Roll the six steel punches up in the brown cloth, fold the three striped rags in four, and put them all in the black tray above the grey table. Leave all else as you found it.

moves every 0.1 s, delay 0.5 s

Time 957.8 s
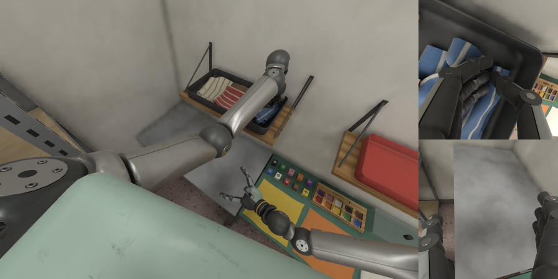C555 R526673308447543573571475566126t500424645i523574647m500574647r477574646e623599236 L572624391527593523592481466000t500509646i523498647m500495648r477497647e501591310 E523554

Lt500485492m500513494
Lr500504498
Lt500487493m500514494
hold
hold
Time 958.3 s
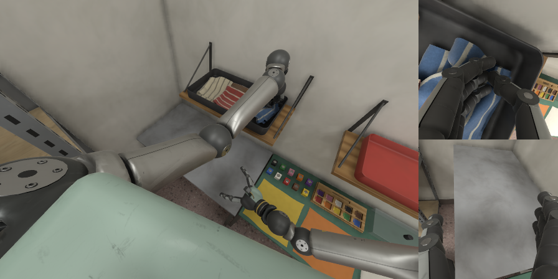C555 R526673308447543573571475566126t500424645i523574647m500574647r477574646e623599236 L572624391527593523592481466000t500507646i523502646m500494649r477501646e501591310 E523554

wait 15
L498495499
L497492500t500492495i500496501m500510495r500497501
L497491500t500504498i500486502m500500497r500486502
L496491500t500514500i500478503m500492499r500479503
L496491500t500515500i500482501m500488498r500484501
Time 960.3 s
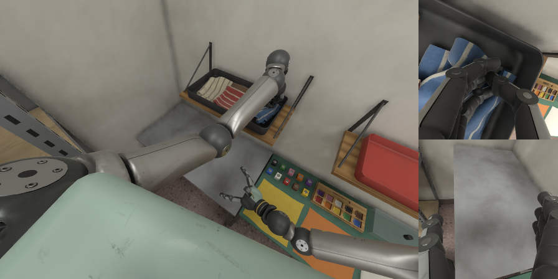C555 R526673308447543573571475566126t500424645i523574647m500574647r477574646e623599236 L572624391527593523592481466000t500504645i523506644m500493649r477506644e501591310 E523554

L496491499t500514501i500485501r500484501
L496491499i500491500
L496492499
L497495499t500502500
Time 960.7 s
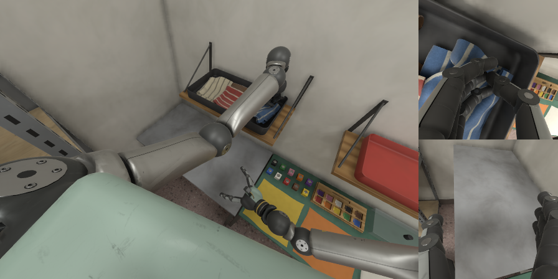C555 R526673308447543573571475566126t500424645i523574647m500574647r477574646e623599236 L572620391528593523592481466000t500508644i523496645m500491647r477496645e501590311 E523554

L498497499
hold
hold
L495498501503506501500t500502500i500497500m500498500r500498500
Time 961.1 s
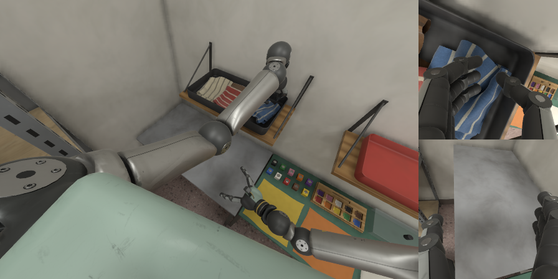C555 R526673308447543573571475566126t500424645i523574647m500574647r477574646e623599236 L571617391527593523592481466023t500521645i523482646m500481647r477481646e501590312 E523554

L492497502505512503500t500506500i500494500m500494500r500495500
L490497503505513504500i500494500m500494500r500494500
L490497503505513503500
L491498503505513503500
L492498503505513503500
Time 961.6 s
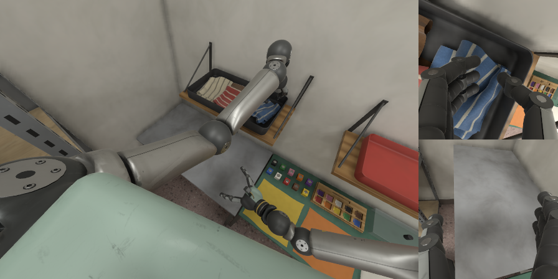C555 R526673308447543573571476566126t500424645i523574647m500574647r477574646e623599236 L571616391528593523592482465024t500522645i523481646m500480647r477480646e500590312 E523554

L492499503505513504500
L492501504505513504500
L493503505504513504500
L493504505504513505500
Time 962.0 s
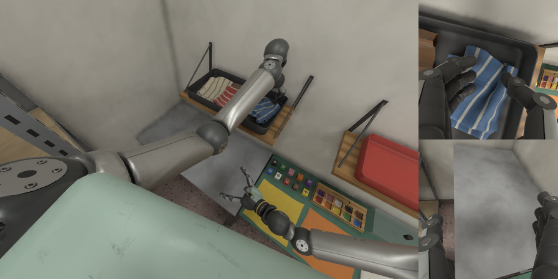C555 R526673308447543573571475566126t500424645i523574647m500574647r477574646e623599236 L567616393527593525584490446035t500527645i523475646m500475647r477474646e498592313 E523554

L493504505505513505500
L494504504505512504500
L495502502503507502500
L497500500
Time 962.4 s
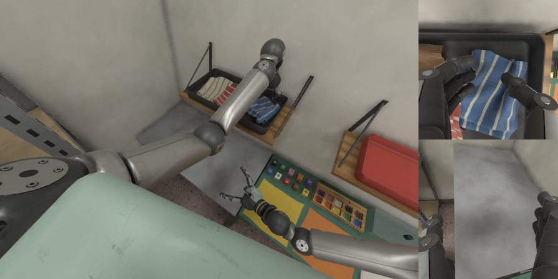C555 R526673308447543573571475566126t500424645i523574647m500574647r477574646e623599236 L565616395527593527571500430036t500527645i523474646m500474647r477474646e496594314 E523554

hold
hold
L500504500
L502510500
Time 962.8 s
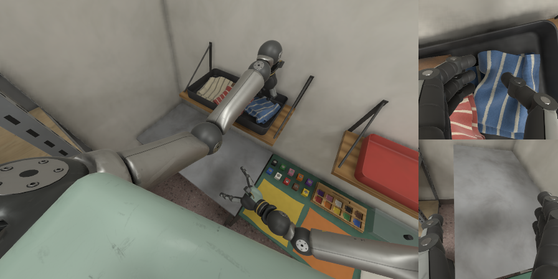C555 R527673308447543573571475566126t500424645i523574647m500574647r477574646e623599236 L563618397525593528557509418036t500527645i523474646m500474647r477474646e494594314 E523554

L501510500
L500507500
L499506500
L499506499
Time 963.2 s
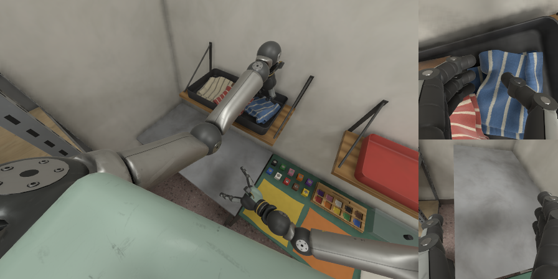C555 R527673308447543573571475566126t500424645i523574647m500574647r477574646e623599236 L563619398525593528557509418036t500527645i523474646m500474647r477474646e494594314 E523554

hold
hold
hold
hold
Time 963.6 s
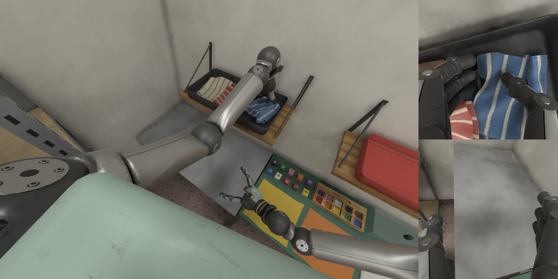C555 R527673308447543573571475566126t500424645i523574647m500574647r477574646e623599236 L564623398525593528557509418036t500527645i523474646m500474647r477474646e494595314 E523554

L497499500t500499500i500501500m500502500r500501500
L497500501t500495500i500505500m500505500r500505500
L497500502t500492500i500508500r500508500
L497499502t500495500i500504500m500505500r500505500
L496499501t500495500i500504500m500505500r500505500
L496500501t500496500i500504500m500505500r500504500
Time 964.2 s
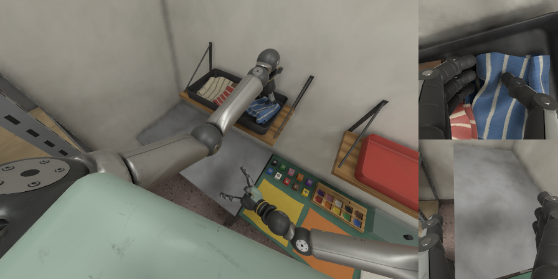C555 R527673308447543573571475566126t500424645i523574647m500574647r477574646e623599236 L564624398525593528557509418036t500527645i523474646m500474647r477474646e494595314 E523554

L497500501t500497499i500501500m500501500r500501500
L497499501t500492498i500504499m500503499r500504499
Lt500488495i500506498m500506498r500506498
Lt500488496r500506498
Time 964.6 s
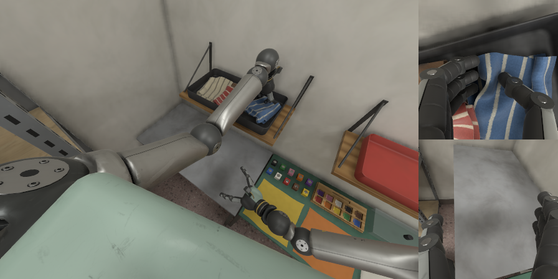C555 R527673308447543573571475566126t500424645i523574647m500574647r477574646e623599236 L563624399525593528557509418025t500522645i523480646m500479647r477480646e494595314 E523554

Li500505499r500505499
Lt500496500
Lt500500501m500501500
Lt500503502i500500501m500500501r500500501
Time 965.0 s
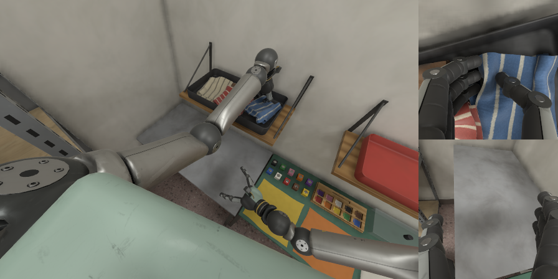C555 R527673308447543573571475566126t500424645i523574647m500574647r477574646e623599236 L563625400525593528557509418016t500517644i523483646m500483646r477483646e494595315 E523554

Lt500504502i500499501r500499501
Lt500501501i500500501m500501501r500500501
L498500499t500496498i500503499m500504499r500503499
L498500500t500493498i500505499m500505499r500505499
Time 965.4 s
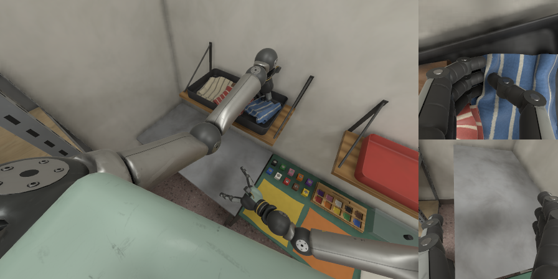C555 R527673308447543573571475566126t500424645i523574647m500574647r477574646e623599236 L563625400525593528557509418003t500509642i523489645m500488645r477489645e494595315 E523554

L498500500t500493498
Lt500494498i500503499m500504499r500504499
L498500499i500503499r500503499
Lt500494497m500506498
Li500502500r500502500
hold
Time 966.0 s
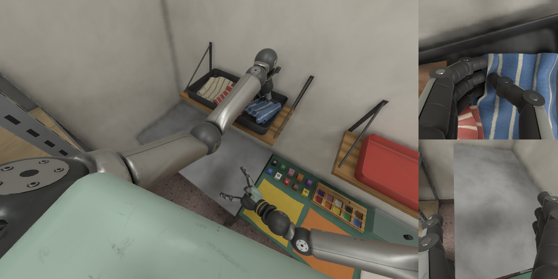C555 R527673308447543573571475566126t500424645i523574647m500574647r477574646e623599236 L563625400525593528557509418000t500507642i523492645m500489646r477492645e494594315 E523554

hold
Li500501500
Lr500502500
hold
L499500499
Li500501500
Lt500493498
L499498498
L499496498m500507498
L500495498t500493497i500501500m500508498r500501500
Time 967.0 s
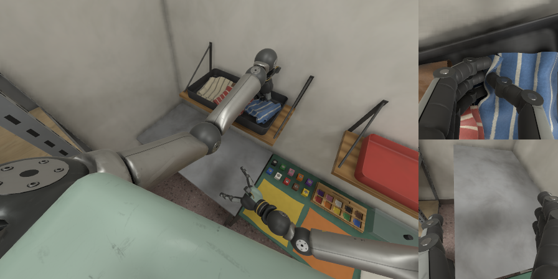C555 R527673308447543573571475566126t500424645i523574647m500574647r477574646e623599236 L563625400525593528557510418000t500506642i523495644m500489646r477496644e494594315 E523554

L500494498i500502500r500502500
L500495497
L500495496500501500500t500492496m500509497
L501493493501502500500
L503492491501502499500r500501499
L504493491501502499500
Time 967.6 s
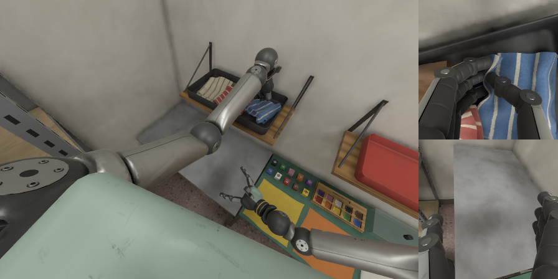C555 R527673308447543573571476566126t500424645i523574647m500574647r477574646e623599236 L563624400525593528557509418000t500506643i523496644m500488647r477496645e494594314 E523554

L504492491502502500500
L504492491502503500500
L503492491502503500500
L502490491502503500500
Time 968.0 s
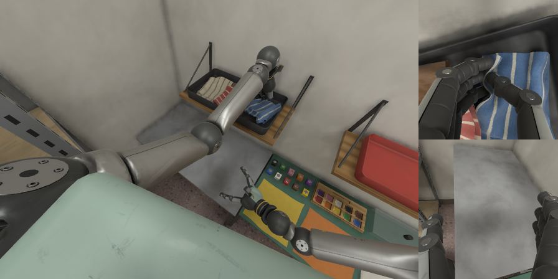C555 R527673308447543573571475566126t500424645i523574647m500574647r477574646e623599236 L564621398526592529555510417000t500505643i523497644m500489647r477497645e495595313 E523554

L500487491503505500500
L498485491504506500500
L496484492505506500500
L496483492505506500500
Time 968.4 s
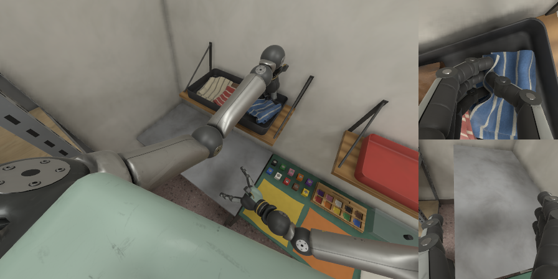C555 R527673308447543573571476566126t500424645i523574647m500574647r477574646e623599236 L567619394527591530552512416000t500505643i523497644m500489647r477498644e495596312 E523554

L496484492504506501500
L496483493504506501500
L496486494504505500500
L497492496502503500500
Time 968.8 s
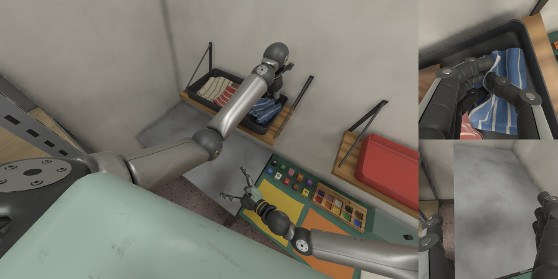C555 R526673308447543573571475566126t500424645i523574647m500574647r477574646e623599236 L568613391530590533546517413000t500505643i523497644m500489647r477498644e494599311 E523554

hold
hold
hold
hold
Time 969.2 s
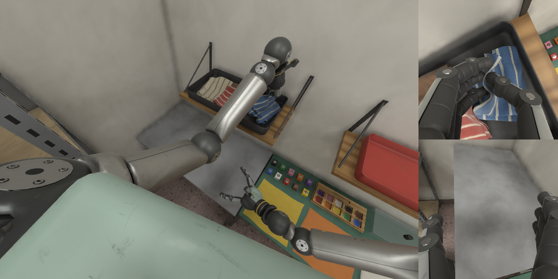C555 R527673308447543573571476566126t500424645i523574647m500574647r477574646e623599236 L567606388532588536537523410000t500505643i523497644m500489647r477498644e494601310 E523554

L497490496505502499500
L495481492510504498500
L494478490511505498500
L495478490511505499500
L495479491511505499500
